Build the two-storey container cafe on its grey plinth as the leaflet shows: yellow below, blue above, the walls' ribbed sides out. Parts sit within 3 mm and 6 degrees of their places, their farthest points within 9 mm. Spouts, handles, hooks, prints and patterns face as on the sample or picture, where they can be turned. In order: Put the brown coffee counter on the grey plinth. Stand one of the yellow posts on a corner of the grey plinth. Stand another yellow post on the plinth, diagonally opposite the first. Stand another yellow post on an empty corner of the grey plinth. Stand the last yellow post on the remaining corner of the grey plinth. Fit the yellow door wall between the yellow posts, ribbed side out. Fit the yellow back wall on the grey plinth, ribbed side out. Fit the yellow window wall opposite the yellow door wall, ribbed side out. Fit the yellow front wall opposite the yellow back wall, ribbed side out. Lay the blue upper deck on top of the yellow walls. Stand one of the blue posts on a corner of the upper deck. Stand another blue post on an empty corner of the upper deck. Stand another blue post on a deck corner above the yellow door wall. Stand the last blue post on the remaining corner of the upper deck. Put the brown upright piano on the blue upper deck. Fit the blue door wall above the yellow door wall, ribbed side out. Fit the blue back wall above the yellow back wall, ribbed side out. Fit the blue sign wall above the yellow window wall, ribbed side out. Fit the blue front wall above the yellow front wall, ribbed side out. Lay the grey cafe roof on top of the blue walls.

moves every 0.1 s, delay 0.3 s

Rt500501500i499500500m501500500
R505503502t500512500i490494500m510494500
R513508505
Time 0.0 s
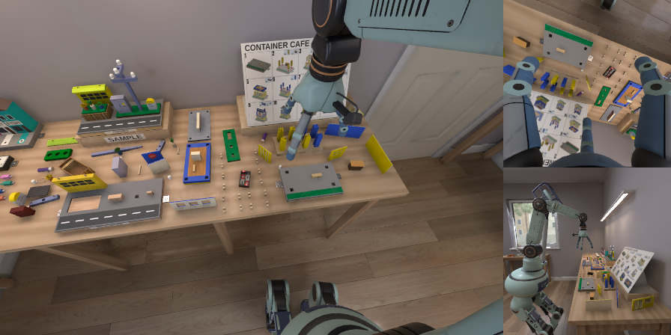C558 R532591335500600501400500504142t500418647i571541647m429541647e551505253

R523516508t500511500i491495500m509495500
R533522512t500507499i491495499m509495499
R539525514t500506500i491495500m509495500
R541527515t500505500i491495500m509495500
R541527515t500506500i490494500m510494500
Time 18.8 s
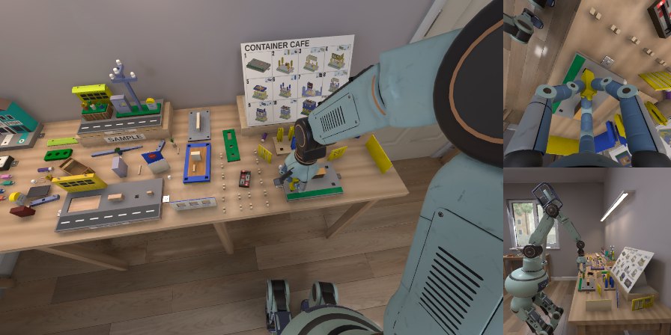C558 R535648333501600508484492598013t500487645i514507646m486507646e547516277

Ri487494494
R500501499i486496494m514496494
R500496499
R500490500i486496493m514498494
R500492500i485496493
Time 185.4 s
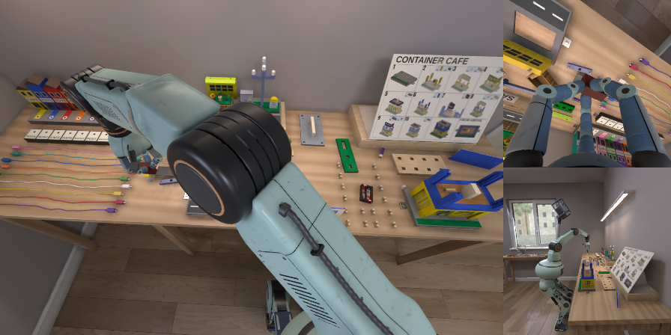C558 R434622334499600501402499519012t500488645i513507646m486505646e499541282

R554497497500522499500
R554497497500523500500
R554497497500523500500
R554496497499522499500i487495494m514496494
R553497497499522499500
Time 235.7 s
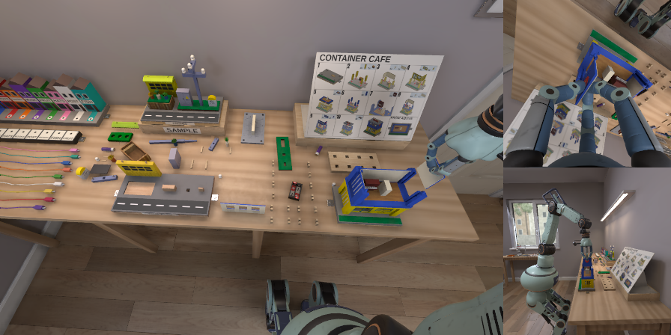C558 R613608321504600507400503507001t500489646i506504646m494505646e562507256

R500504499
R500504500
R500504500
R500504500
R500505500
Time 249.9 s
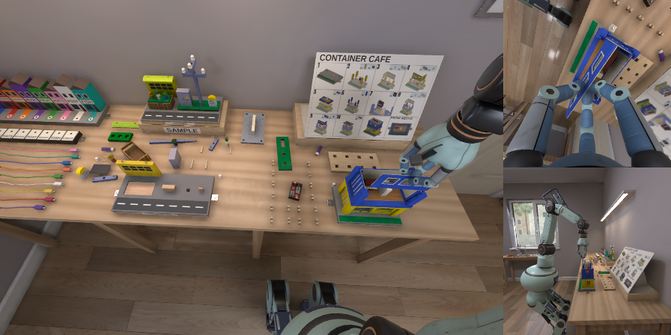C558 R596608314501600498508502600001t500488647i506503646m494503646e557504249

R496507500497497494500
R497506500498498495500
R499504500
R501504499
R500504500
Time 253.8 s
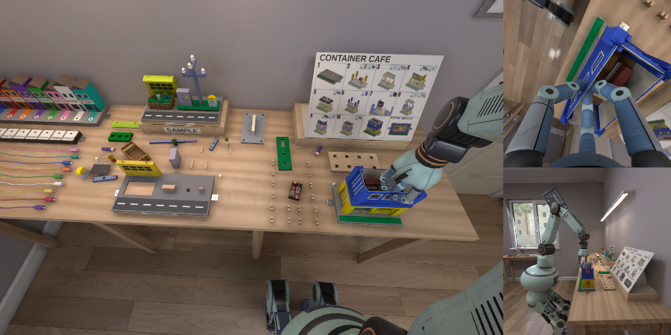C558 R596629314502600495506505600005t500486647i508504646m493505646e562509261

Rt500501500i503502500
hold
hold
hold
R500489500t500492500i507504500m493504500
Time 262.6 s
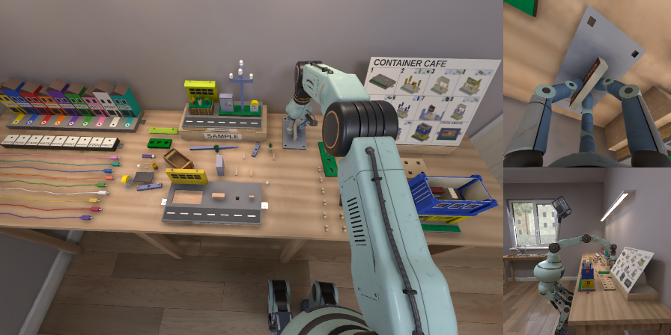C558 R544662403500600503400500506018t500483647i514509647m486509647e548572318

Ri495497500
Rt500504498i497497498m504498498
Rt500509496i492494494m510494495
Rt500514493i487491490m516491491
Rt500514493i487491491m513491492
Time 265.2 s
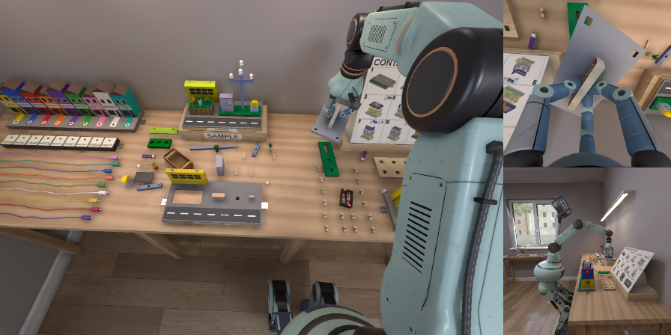C558 R574621376502600502418500557007t500482646i506505644m492505644e560531295

R539492466499520499500
R539492465498520500500
R539492465498521500500
R539492465499521499500i491490493m508492494
R539492465499520499500
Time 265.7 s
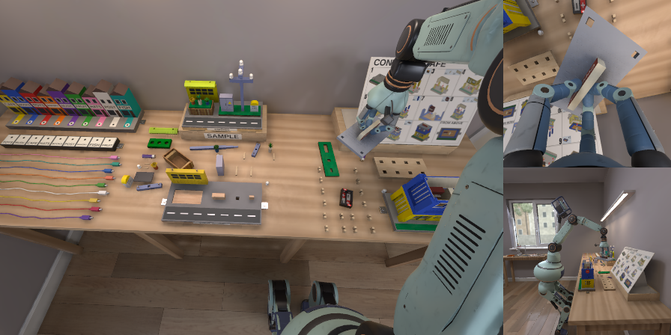C558 R595616357503600500446501584007t500483647i505506644m493506644e566521282

R539492466499520500500
R539492466498521500500
R539492465498521499500
R538492465499520499500
R532496472499516500500
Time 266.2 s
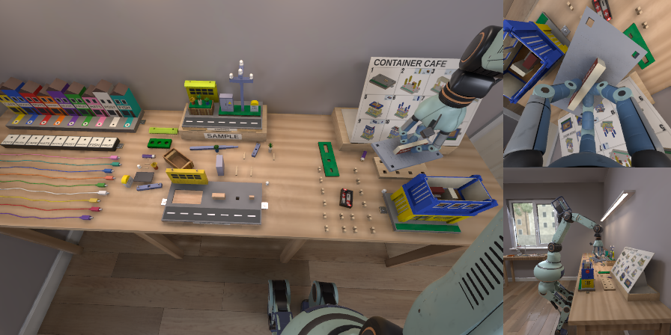C558 R617612337502600497483503598006t500483647i505506644m493506644e571516273

R520505482499510500500
R510508491499506499500
hold
R500501500
hold
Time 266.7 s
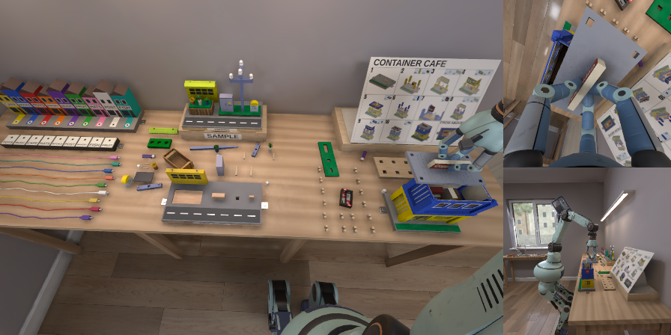C558 R629612326502600496505504600006t500483647i505506644m493506644e575515269

R500500500
R502500498
R505501495
R509503492499499500500
R514504488498499500500i492489493m507491494
R516505487498499499500
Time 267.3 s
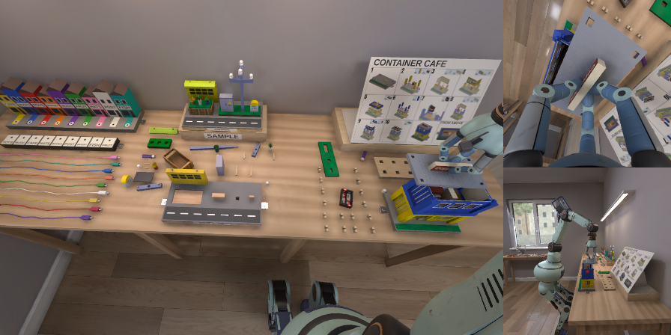C558 R630613325502600496505504600006t500483647i505506644m493506644e576515269

R515505486498499499500
R512504488
R510503491499499500500
R507503495
R503504498
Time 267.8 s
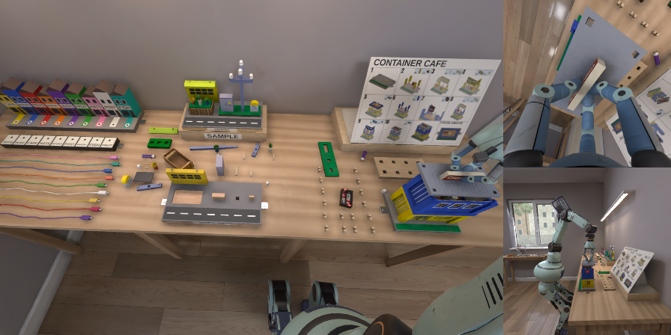C558 R637615319503600493503507600006t500483647i505506644m493506644e579516269

R500504500500500499500
R499503500
R499503500
R500504500
R500504500
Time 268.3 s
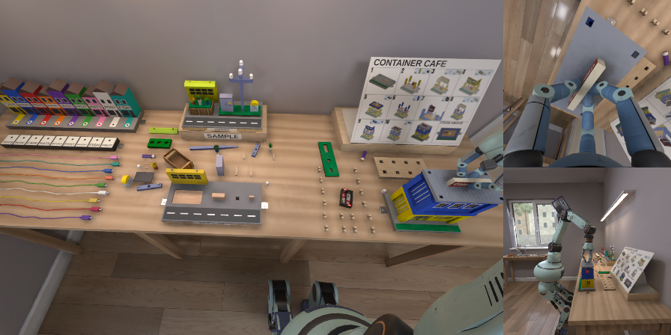C558 R639617317504600492502508600006t500483647i505506644m493506644e580516269

R500504500
R500504500
R500505500i490492493m509493494
R500505500
R500504500
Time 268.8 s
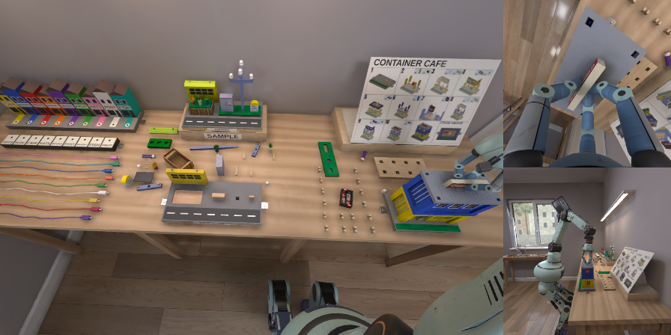C558 R639619317504600492503508600006t500483647i505506644m493506644e580517270

R500504500
R500504500
hold
Rm508493494
hold
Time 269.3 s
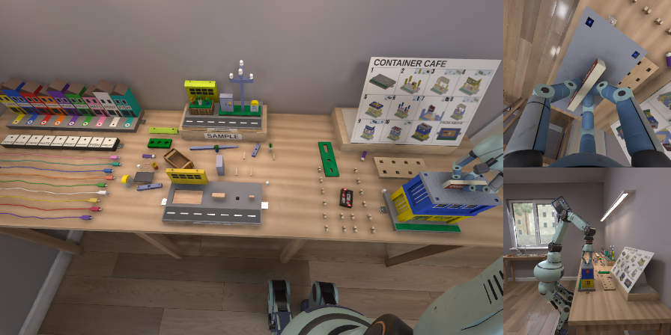C558 R639620317504600492502508600006t500483647i505506644m493506643e581517270

Rt500507497i495496497m504496497
Rt500501500i499500500m500500501
Rt500498500i502501500m498501500
Rt500496500i504502500m497502500
Rt500492499i511505500m492504500
Rt500491499i514505502m490504502
Rt500496499m490504502
Rt500501500m493502502
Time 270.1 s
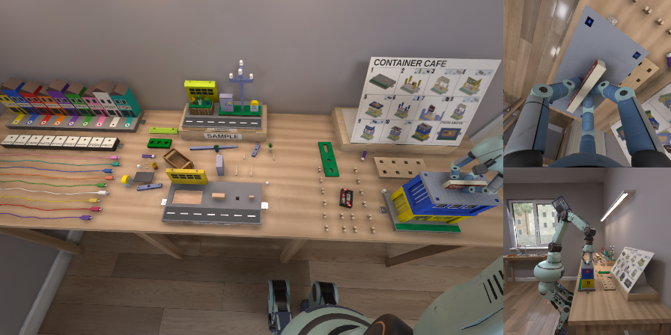C558 R639621317504600492502508600015t500479647i508508644m490508644e581517270

hold
Rt500501501
hold
hold
R500491500
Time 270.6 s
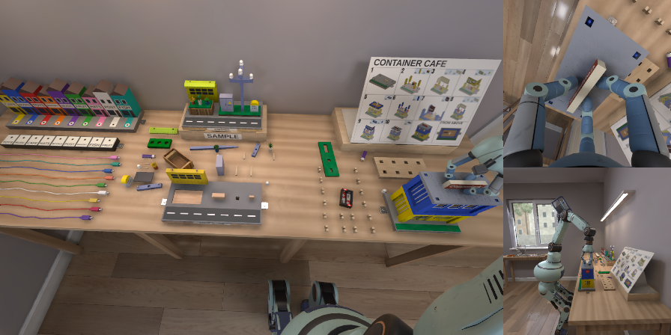C558 R639621317504600492503508600032t500475647i520512646m480512646e581517270

R500480499
R494470493
R487466486i501500501
R477474477
R470484469
R467489466
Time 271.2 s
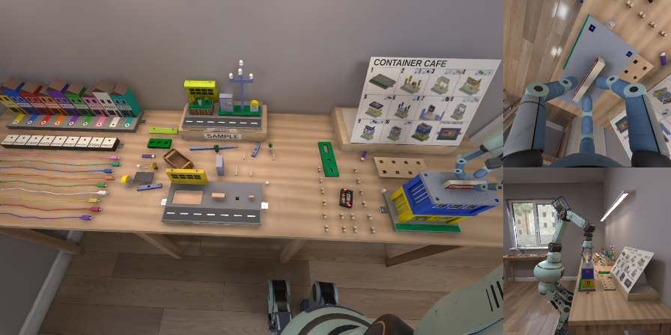C558 R635608313504600493503507600032t500475647i521513647m480512646e575513265

R468490467
R476493474
R484496483
R492498491
hold
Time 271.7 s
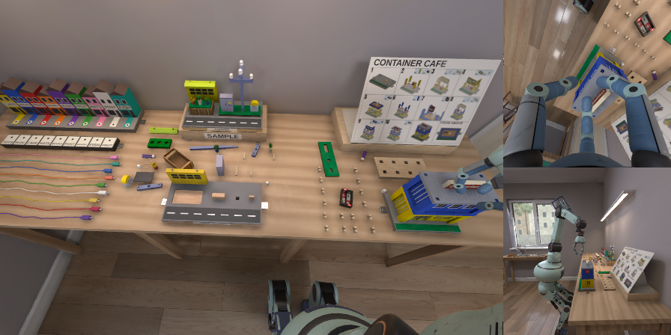C558 R621603298504600493503507600032t500475647i521513647m480512646e559505249

R500500500
hold
hold
hold
hold
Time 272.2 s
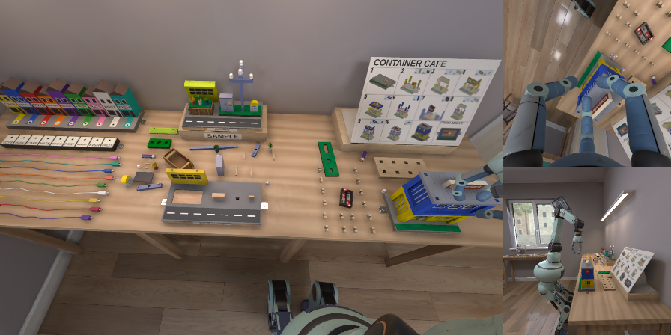C558 R618602295504600492503508600032t500475647i521512647m480512646e557504247

hold
hold
hold
hold
hold
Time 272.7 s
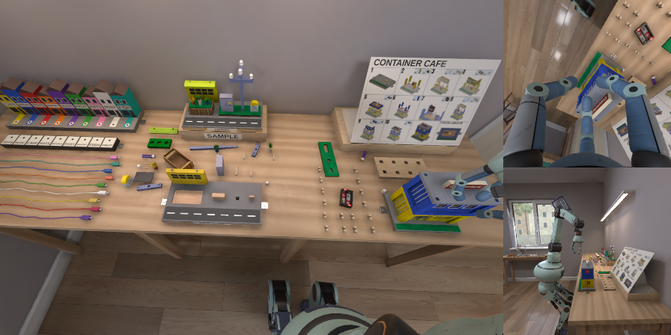C558 R619602295504600492503508600032t500475647i521512647m480512646e557504247

hold
hold
hold
hold
hold
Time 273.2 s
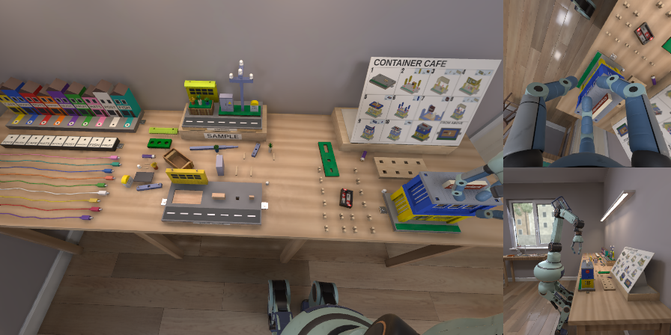C558 R619602295504600492503508600032t500475647i521512647m480512646e557504247

done
